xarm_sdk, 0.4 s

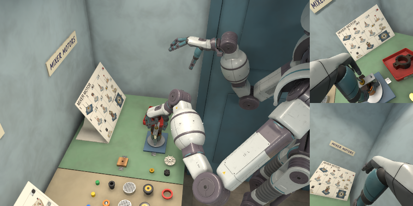R 628 -8 423, 54 21 -81, 82 9 57, 119, tips 21 -14 152, 30 130 154, 6 130 154. L 625 245 127, -1 -1 -100, -92 -38 1, 38, tips 21 -17 153, 21 -96 154, 9 -55 79. Base. Camera 86 1158 1156, 40 -66 -63, -85 -52 1
right.set_servo_cartesian([627.7, -7.9, 423.1, 145.0, -7.2, 101.0])
right.set_gripper_position(850)
right.move_thumb(21.3, -13.6, 151.9)
right.move_index(29.9, 129.8, 153.5)
right.move_middle(5.8, 130.4, 154.5)
left.set_servo_cartesian([625.2, 244.8, 127.4, 179.2, -0.6, -67.7])
left.set_gripper_position(272)
left.move_thumb(21.3, -16.8, 153.5)
left.move_index(21.3, -95.8, 154.5)
left.move_middle(8.6, -54.9, 78.9)
base.move(0.0, 0.0, 0.0)

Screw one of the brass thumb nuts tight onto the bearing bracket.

right.set_servo_cartesian([627.7, -7.9, 422.8, 145.0, -7.2, 101.0])
right.move_thumb(21.3, -13.5, 151.9)
right.move_index(30.0, 129.5, 153.6)
right.move_middle(5.7, 130.2, 154.5)
left.set_servo_cartesian([624.6, 244.7, 173.2, 179.2, -0.5, -67.6])
left.set_gripper_position(320)
left.move_thumb(21.3, -12.6, 153.4)
left.move_index(21.3, -101.4, 154.5)
left.move_middle(8.6, -54.6, 90.6)
base.move(0.0, 0.1, 0.0)
